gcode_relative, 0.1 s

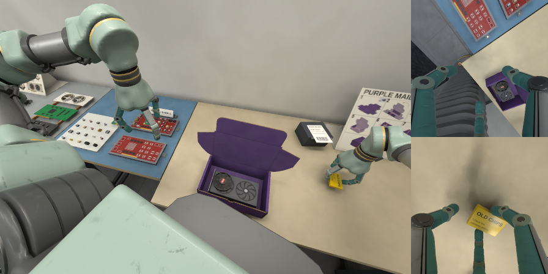R 628 -275 44, 0 0 -100, -99 -16 0, 60, tips 0 -51 147, 31 14 149, -25 13 148. L 288 363 306, 0 0 -100, 98 21 0, 93, tips 0 54 146, 47 -27 147, -47 -27 146. Base. Head 31 49. Camera 94 41 640, 56 33 -76, 51 -86 0

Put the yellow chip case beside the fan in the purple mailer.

T1 G91 G1 X-8.1 Y4.7 Z20.2 A0.0 B0.0 C0.0 S45.2
T2 G91 G1 X0.0 Y0.0 Z0.0 A0.0 B0.0 C0.0 S92.2
